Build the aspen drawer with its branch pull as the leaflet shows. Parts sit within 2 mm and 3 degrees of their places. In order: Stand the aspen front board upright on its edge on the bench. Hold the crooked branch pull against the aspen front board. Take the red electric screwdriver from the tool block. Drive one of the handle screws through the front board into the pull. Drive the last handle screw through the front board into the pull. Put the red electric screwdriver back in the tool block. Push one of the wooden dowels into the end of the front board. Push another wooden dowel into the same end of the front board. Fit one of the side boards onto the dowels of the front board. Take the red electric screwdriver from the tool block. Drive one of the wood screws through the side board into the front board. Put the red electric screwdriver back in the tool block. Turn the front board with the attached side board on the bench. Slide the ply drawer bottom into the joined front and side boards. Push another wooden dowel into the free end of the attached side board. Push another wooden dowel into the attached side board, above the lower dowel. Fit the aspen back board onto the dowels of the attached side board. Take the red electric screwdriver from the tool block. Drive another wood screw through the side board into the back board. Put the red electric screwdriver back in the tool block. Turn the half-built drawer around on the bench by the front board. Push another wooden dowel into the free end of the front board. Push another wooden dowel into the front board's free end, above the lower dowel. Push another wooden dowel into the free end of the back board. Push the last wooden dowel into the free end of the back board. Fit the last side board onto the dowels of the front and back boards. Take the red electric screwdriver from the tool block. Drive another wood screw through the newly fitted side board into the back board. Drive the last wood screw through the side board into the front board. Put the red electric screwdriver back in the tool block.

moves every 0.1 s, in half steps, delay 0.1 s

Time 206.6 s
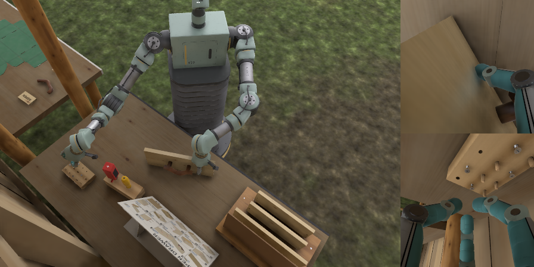C559 R342817406455589508446480418016t500484646i514508646m486508646e390783468 L500826403499600499481499402011t500519645i504491640m495490641e554754448

R566526416480518440500
R557520427481516448500
R546516442484514458500
R534510463489510471500e513366449
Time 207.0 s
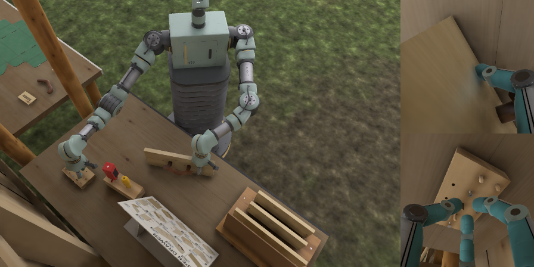C559 R353822393486599501434491425016t500484646i514508646m486508646e394768456 L500826403499600499481499402011t500519645i504491640m495490641e554754448

Re511394465
hold
hold
hold
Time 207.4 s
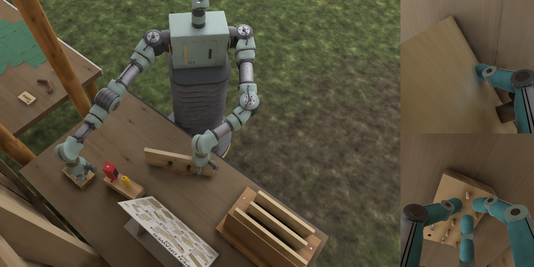C559 R356823389495600498431495428016t500484646i514508646m486508646e396751449 L500826403499600499481499402011t500519645i504491640m495491641e554754448

R504498502
hold
hold
hold
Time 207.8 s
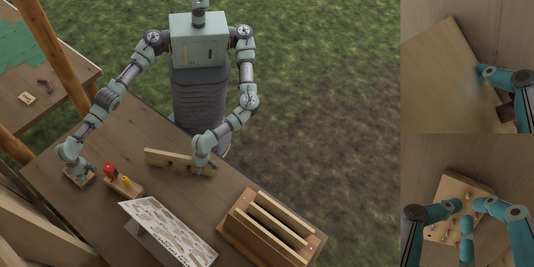C559 R356823389495600497431495428016t500484646i514508646m486508646e396750449 L500826403499600499481499402011t500519645i504491640m495491641e554754448

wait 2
R506498501498500500500e497538510
R506498501496500502500e494578524
R508500501493500505500e491602535
R508500505491500507500e492602537
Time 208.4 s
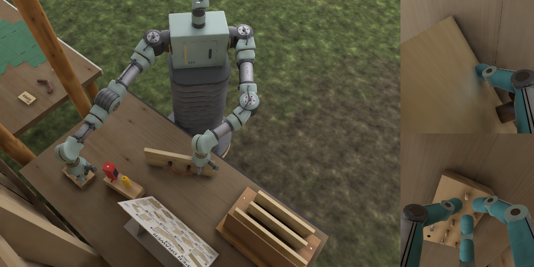C559 R356823389495600497431494428016t500484646i514508646m486508646e395754450 L500826403499600499481499402011t500519645i504491640m495491641e554754448

R508500505491500507500
R510498503491500505500
hold
hold
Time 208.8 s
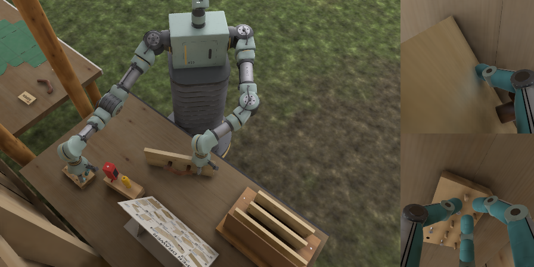C559 R357824389492599493431489428016t500484646i514508646m486508646e394768455 L500826403499600499481499402011t500519645i504491640m495491641e554754448

hold
hold
hold
R502504500t500502500i498499500m502499500
R500510500t500507497i490494495m511494495
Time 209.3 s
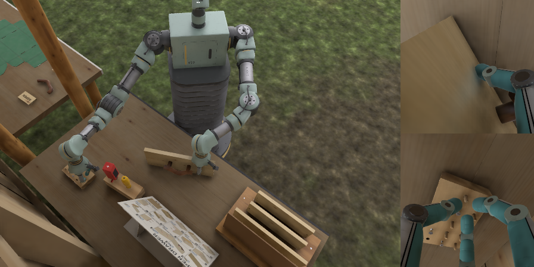C559 R357823389491599491431488428016t500484646i514508646m486508646e394770456 L500826403499600499481499402011t500519645i504491640m495491641e554754448

R500518500t500501500i498499500m502499500
R500522500t500509496i487493493m513493493
R500522500t500497502i504502502m496502502
R502520500i504502502
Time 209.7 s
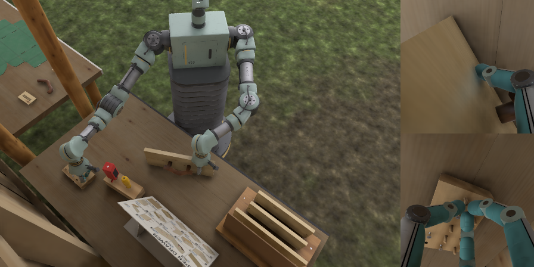C559 R357826389491599491431488428001t500490644i507504643m493504643e394769456 L500826403499600499481499402011t500519645i504491640m495491641e554754448

R504518500m494504503
R504514502t500498501i503502502
R504510502500500498500
R502506502
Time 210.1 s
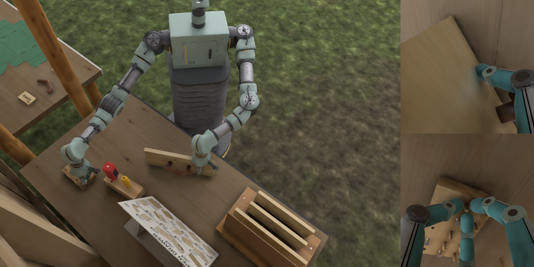C559 R357829388491599491431488428012t500486646i512507646m488507646e395769456 L500826403499600499481499402011t500519645i504491640m495491641e554754448

hold
hold
hold
hold
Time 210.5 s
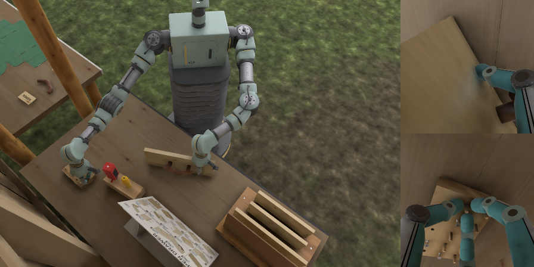C559 R357830388492599491431488428013t500486646i512507647m488507646e395768455 L500826403499600499481499402011t500519645i504491640m495491641e554754448

hold
Rt500504500i496498500m503498500
R502502502m504498500
Rt500504500i495498500
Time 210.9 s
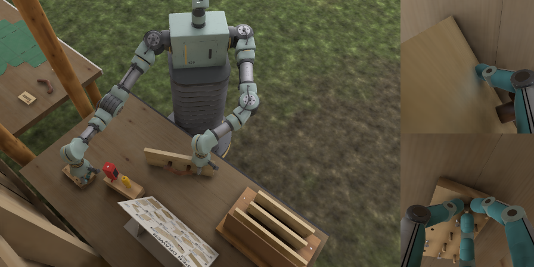C559 R357830388492599491431488428010t500488646i511506647m489507646e395768455 L500826403499600499481499402011t500519645i504491640m495491641e553754448

Rt500504500i495497499m504498500
Rt500504501i495497500m504498500
R502502502t500500499i498499499m502499499
Rt500502498i494496496m506496496
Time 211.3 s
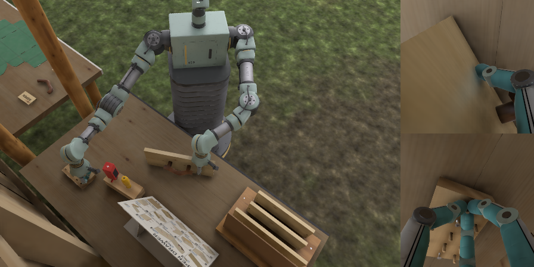C559 R357830388492599491431488428003t500491647i508505648m491505647e395768455 L500826403499600499481499402011t500519645i504491640m495491641e553754448

Rt500506496i490494493m510494493
Rt500507496i489494493m511494493
Rm510495494
hold
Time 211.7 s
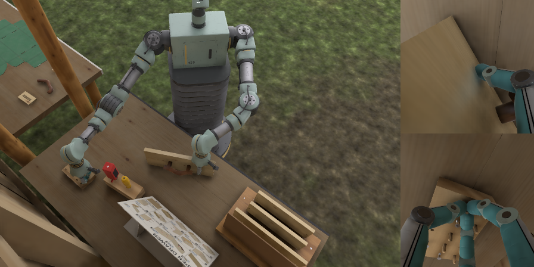C559 R357830388492599491431488428001t500491645i507504646m492504646e395768455 L500826403499600499481499402011t500519645i504491640m495491641e553754448

hold
R504496502
R504492502
R504484502
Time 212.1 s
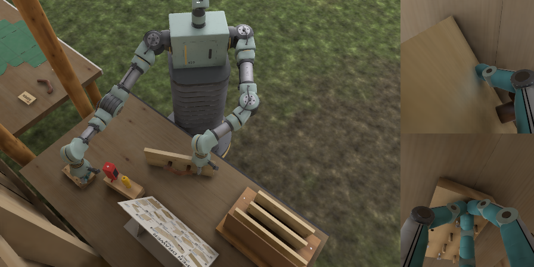C559 R357830388492599491431488428001t500491645i507504646m492504646e395768455 L500826403499600499481499402011t500519645i504491640m495491641e553754448

R504474502
R502464502
R502456502500500502500
R501448506499498510500
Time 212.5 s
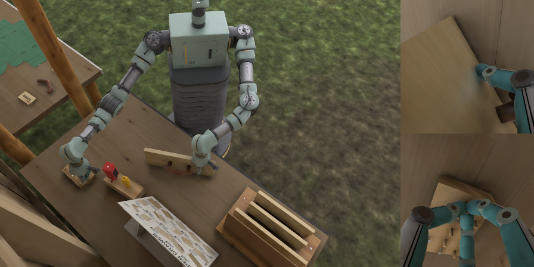C559 R357827388492599491431488428001t500491645i507504646m492504646e394769456 L500826403499600499481499402011t500519645i504491640m495491641e554754448

R501446510496498520500
R500450520494494538500
R497456528493492554500
R499460534494488566500
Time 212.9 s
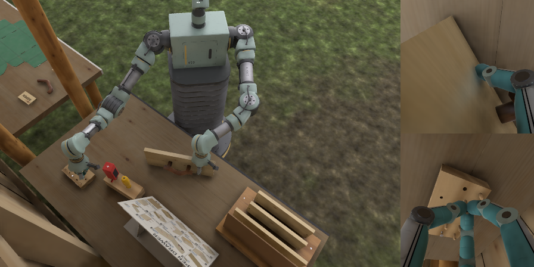C559 R356819390482598489434480428001t500491645i507504646m492504646e395774458 L500826403499600499481499402011t500519645i504491640m495491641e554754448

R499460536493486572500
R503458534493484576500
R505456533495482576500e479556568
R507456529495480576500
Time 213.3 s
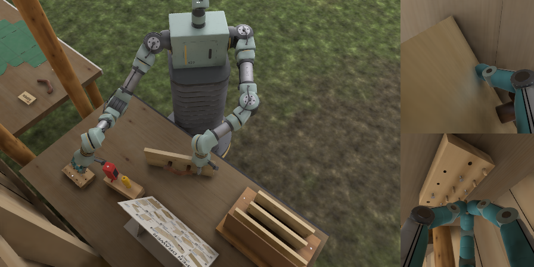C559 R354813395449584483451456425001t500491645i507504646m492504646e395788468 L500826403499600499481499402011t500519645i504491640m495491641e554754448

R507456527497478576500
R512456523497476576500
R514456521497476574500
R518456518497474574500
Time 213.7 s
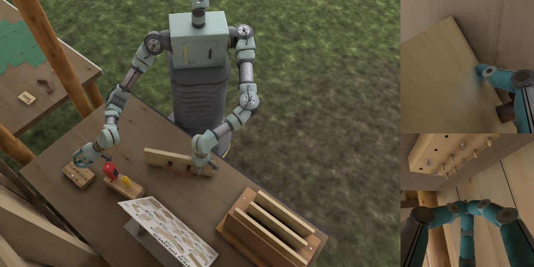C559 R354806399423558475481440422001t500491645i507504646m492504646e390794478 L500826403499600499481499402011t500519645i504491640m495491641e553754448

R521456516497472574500e453490550
R525456512499470574500e451480546
R527456511499470574500e452474542
R531458509499470572500e454472536
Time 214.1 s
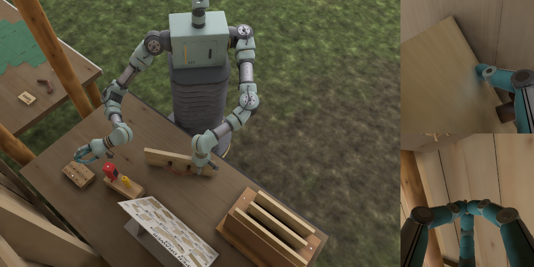C559 R357798401411525462516439423001t500491645i507504646m492504646e384794486 L500826403499600499481499402011t500519645i504491640m495491641e553754448

R535462507499468572500e457470530
R540462506497468572500m509494494e459468526
R542464506497466572500
R546466504497466572500
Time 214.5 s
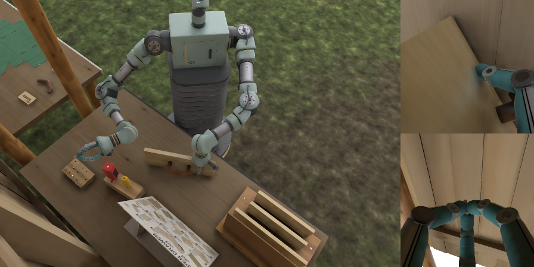C559 R362792401415492448549450428001t500491645i507504646m492504646e377789491 L500826403499600499481499402011t500519645i504491640m495491641e553754448

R548468505497466572500
R552472505497466570500
R554474505497466570500
R556476505497464570500
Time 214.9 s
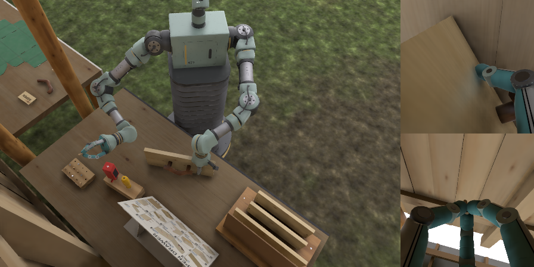C559 R369786402434463435575472440001t500491645i507504646m492504646e372784494 L500826403499600499481499402011t500519645i504491640m495491641e553754448

R558480506497464572500
R560484506497464572500e478462500
R562486508497464572500e480462496
R564490508497464572500e480460494
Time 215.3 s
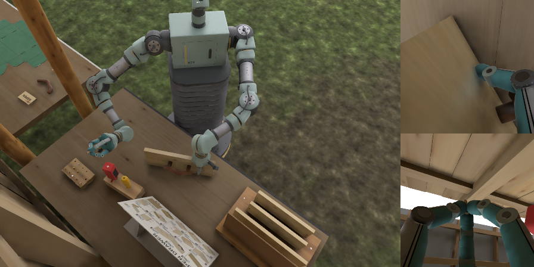C559 R379783402464443426589502455001t500491645i507504646m492504646e368779496 L500826403499600499481499402011t500519645i504491640m495491641e553754448

R563496510495464572500
R563502512495464570500
R563506514495464570500
R561510514497464570500
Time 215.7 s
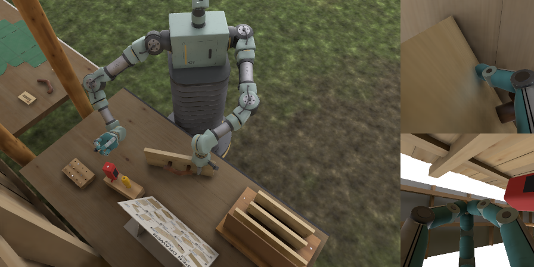C559 R389782404501434424590534471001t500491645i507504646m492504646e366774495 L500826403499600499481499402011t500519645i504491640m495491641e553754448

R561516516497462570500
R559522518497462570500
R556528520495460570500
R554534521495460570500
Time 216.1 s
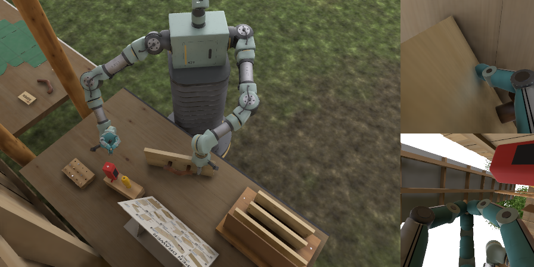C559 R399785406538440429576564486001t500491645i507504646m492504646e364769494 L500826403499600499481499402011t500519645i504491640m495491641e553754448

R552540523495460570500
R548544525495460570500
R546548527495458568500
R542554526495458568500
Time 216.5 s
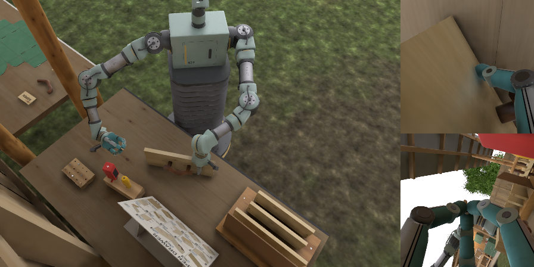C559 R407791410569458442550586497001t500491645i507504646m492504646e363765492 L500826403499600499481499402011t500519645i504491640m495491641e553754448

R537558528495456568500
R533562529496456566500
R529564529496456564500
R528562527496460558500
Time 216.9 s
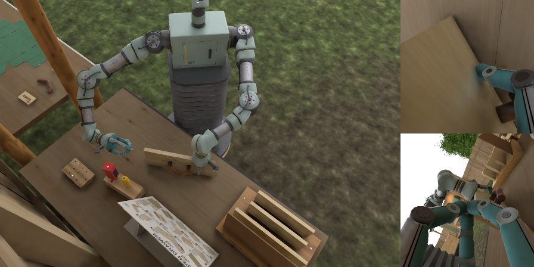C559 R413800415591484461519598502001t500491645i507504646m492504646e363762489 L500826403499600499481499402011t500519645i504491640m495491641e553754448

R526556521495466550500
R529544513497474536500
R532534505
R530522501
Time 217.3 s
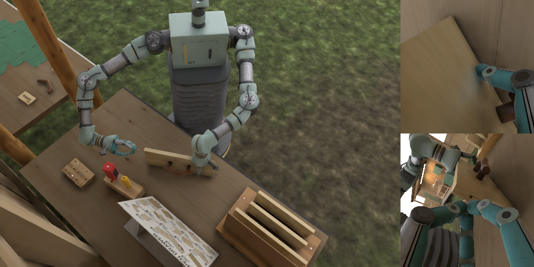C559 R417810418597507477494600501001t500491645i507504646m492504646e365760485 L500826403499600499481499402011t500519645i504491640m495491641e554754448

R526514499
hold
hold
hold
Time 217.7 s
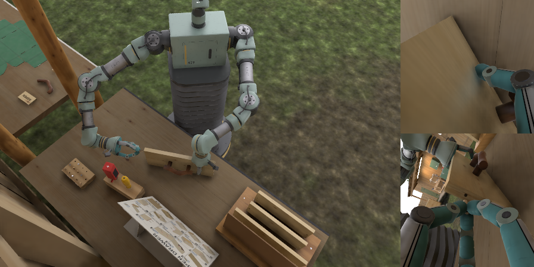C559 R421812418597509479491600501001t500491645i507504646m492504646e366761483 L500826403499600499481499402011t500519645i504491640m495491641e554754448

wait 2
R504498498e503496494
R506498497e505496490
R511498495
R513498495
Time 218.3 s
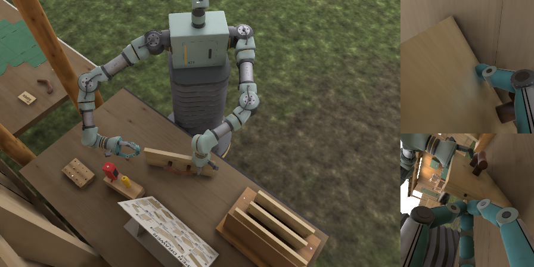C559 R421812418597509479491600501001t500491645i507504646m492504646e366760483 L500826403499600499481499402011t500519645i504491640m495491641e554754448

R513498493
R515500495
R515500495
R512498497
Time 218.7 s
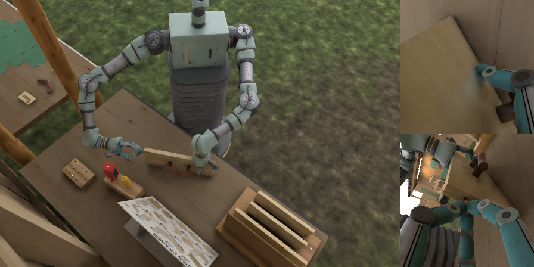C559 R423812417597509479491600501001t500491645i507504646m492504646e367760482 L500826403499600499481499402011t500519645i504491640m495491641e553754448

R512498497
R512498497
R514500497
R516500498
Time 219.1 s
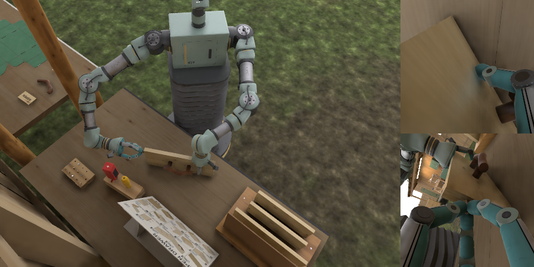C559 R425812417597509479491600501001t500491645i507504646m492504646e367760482 L500826403499600499481499402011t500519645i504491640m495491641e553754448

R518500498
R518500496
R518500496
R516500498
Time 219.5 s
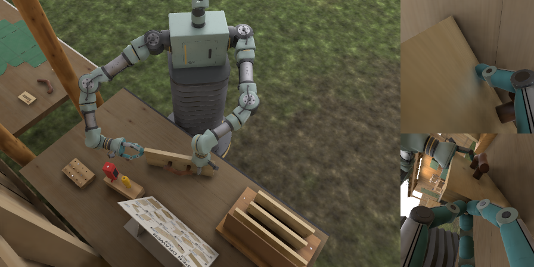C559 R426812416597509479491600501001t500491645i507503646m492503645e367760481 L500826403499600499481499402011t500519645i504491640m495491641e554754448

Ri492495495m510496495
hold
hold
R502498500
hold
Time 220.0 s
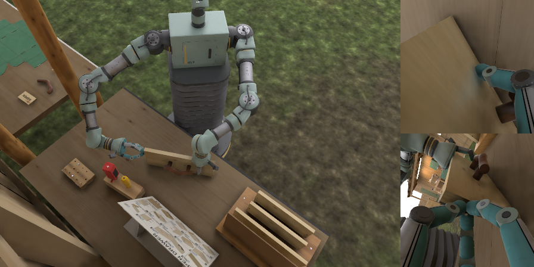C559 R427812416597509479491600501001t500491645i506503645m492504646e367760481 L500826403499600499481499402011t500519645i504491640m495491641e554754448

Rm509494495
hold
R502498500
hold
Lm532526458
Li469526459
R502498500 Li470526459m531525458
Lm530525458
Li471526459m529525458
Li472526459
Rt499508496i493496496m509493494 Lm528525459
Rt500504498i496498498m505496497 Lm529525459
Rt500501500i499500500m501500500 Li471526460m530525459
Rt500499500i501500500m499501500 Li470526460
Rt500497500i502501500m498501500 Lm531525459
Ri502501499m498501499
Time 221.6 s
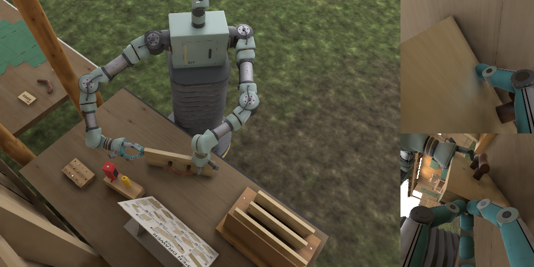C559 R427812416597509479491600501003t500490646i507504646m491505646e367760481 L500826403499600499481499402011t500519645i504491640m495491640e554754448

Rm498501500 Li469526460
Lm532525459
Ri503502500
Rt500499500i503502501m499501500 Li468526459
R504500500i503502501
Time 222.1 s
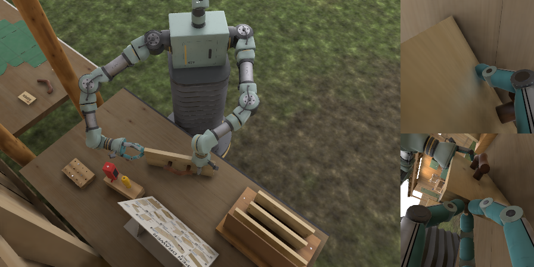C559 R427812416597509479491600501009t500487646i510505645m489506646e367760481 L500826403499600499481499402011t500519645i504491640m495490640e553754448

R502500500t500498501m499501500 Lm533526458
R496500502t500499501
R490502503
R483502504
R481504506
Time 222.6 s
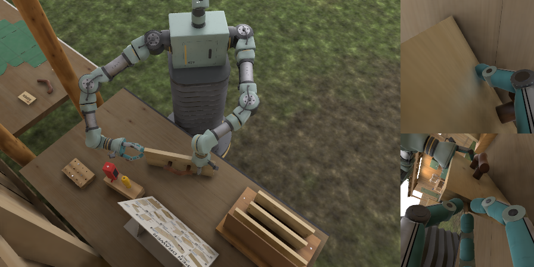C559 R426812417597509479491600501012t500486647i512507646m488507646e367760481 L500826403499600499481499402011t500519645i504491640m495491640e553754448

R483502506
R489502505
hold
hold
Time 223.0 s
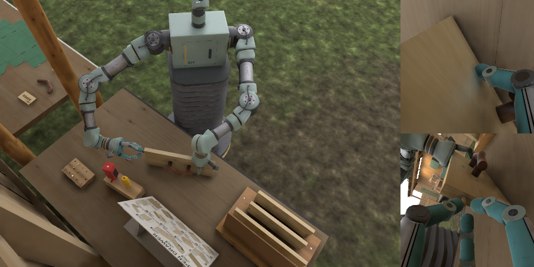C559 R423813417597509479491600501012t500486647i512507646m488507646e367761482 L500826403499600499481499402011t500519645i504491640m495491640e553754448

hold
Rt500508499i493496499m507496499
Rt500523488i481489486m519489486
hold
hold
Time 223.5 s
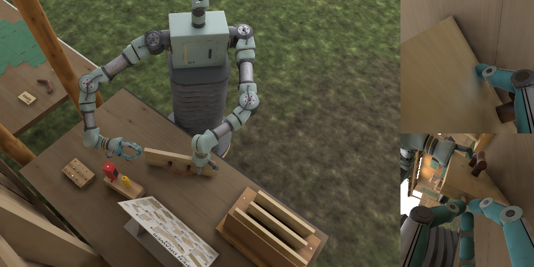C559 R423813417597509479491600501000t500493645i507504645m493504644e367761482 L500826403499600499481499402011t500519645i504491640m495491640e553754448

Ri487492489
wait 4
R506498499
R514498497
R522498496
R529498495
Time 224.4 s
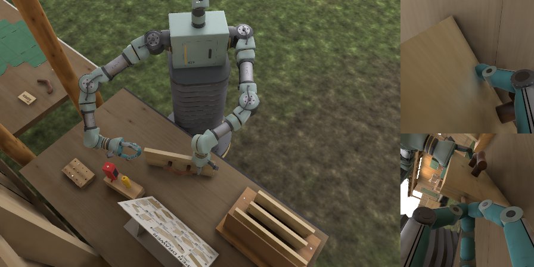C559 R424813417597509479491600501000t500495643i506505642m494505642e367761482 L500826403499600499481499402011t500519645i504491640m495491640e553754448

R535500493
R535500493
R533500493
R531500495
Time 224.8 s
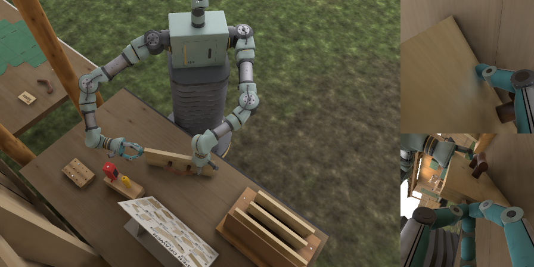C559 R426813417597509479491600501000t500496642i506505642m494506642e367761481 L500826403499600499481499402011t500519645i504491640m495491640e554754448

R531500495t500520486
R531500495
R531502495
R531502495
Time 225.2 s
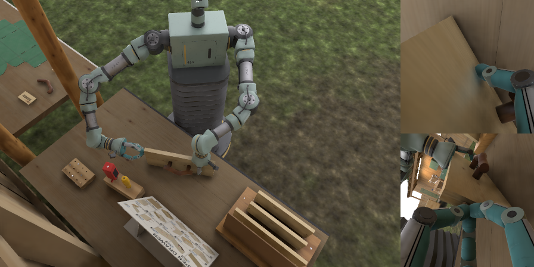C559 R427813416597509479491600501000t500498641i506507642m494507642e367761481 L500826403499600499481499402011t500519645i504491640m495491640e554754448

R533504495
R531500495
R529496495
R526492497
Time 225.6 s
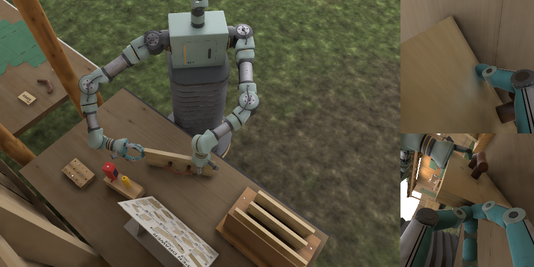C559 R429814416597509479491600502000t500501640i506509642m494509642e368761480 L500826402499600499481499402011t500519645i504490640m495490640e554754448

R531492495
R533492495
R535492495
R535494495
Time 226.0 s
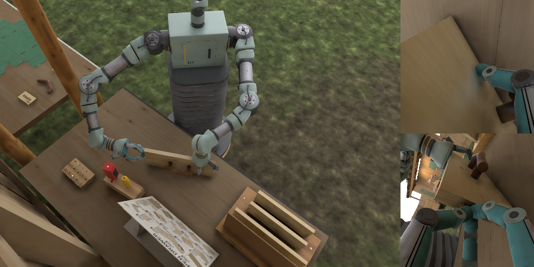C559 R429814416597510478491600502000t500501640i506509642m494509642e368761481 L500826402499600499481499402011t500519645i504491640m495491640e554754448

hold
hold
hold
R512496499500498500500t500482507i507501505m492501505
R516492500m492502505
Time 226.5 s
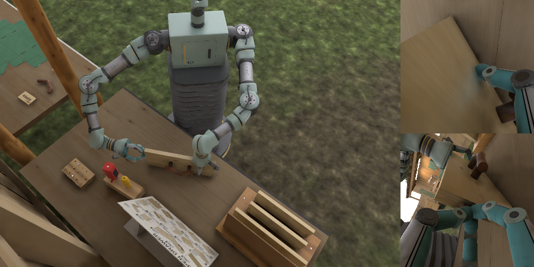C559 R430814416597510478490600501000t500501640i506509642m494509642e368761481 L501826402499600499481499402011t500519645i504490640m495491640e555754448

R506492501500496498500t500480507i508502505m492502505
R496490502498496498500t500481507i508502505m493501504
R482490504t500479508i508503505m496499502
R469488505t500478508i509503505m499498500
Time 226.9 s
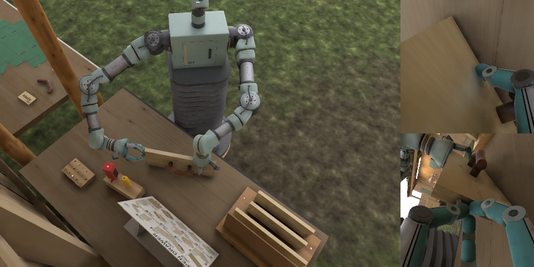C559 R430814416597510480490600502008t500494642i510506644m486510647e368761480 L501826402498600499481499402011t500519645i504491640m495491640e555754448

R467488507498498498500t500480507
R473496507t500492502i501500500
R481498506t500506499i498500499
Rt500511498i497499499
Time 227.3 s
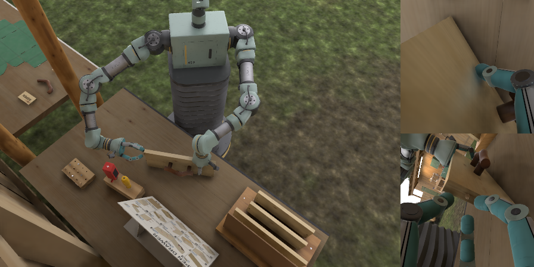C559 R425813417598508481491600501026t500472649i517509648m486509647e367761481 L501826402499600499481498402011t500519645i504491640m495491641e554754448

Rt500510498
hold
Rt500502499
hold
R500498500 L499530512
R492492501 L499526510
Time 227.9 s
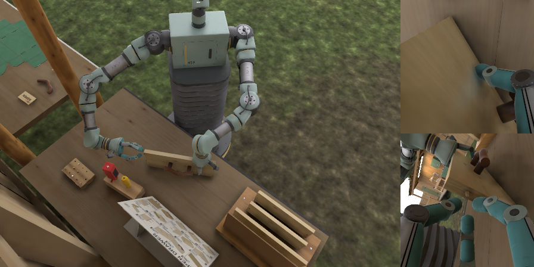C559 R424813417598508481492600501017t500484647i514508647m486509647e367761481 L500826402499600499481499402011t500519645i504491640m495491641e554754448

R484488502 L499522510
R484488502 L501514508502500500500
R490490503 L501508506
L502502504500500500500m533525458
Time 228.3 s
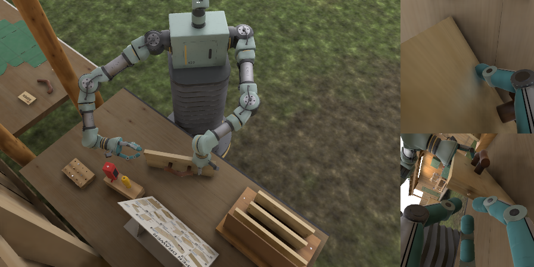C559 R422812418598508480492600501017t500484647i514508647m486509647e367760482 L501826402499600499481499402011t500519645i504491640m495491641e554754448

L502500504
L502498504
hold
L502498504500500502500
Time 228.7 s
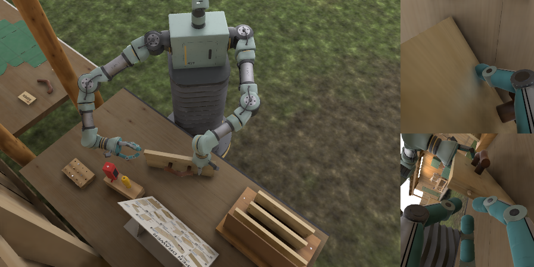C559 R421812417598508481492600501017t500484647i514508647m486509647e366760483 L501826402499600499481499402011t500519645i504491640m495491641e554753448

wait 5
R502496504
hold
hold
hold
R504478500500500504500t500496500i503502500m497501500 Lt500465477i473521471m528521471
R508456499499500506500t500488500i511506500m490505500 Lt500487494i489509492m511508492
R521420494497500510500t500480500i518510500m483510500 L502496504t500501500i501500500m499500500
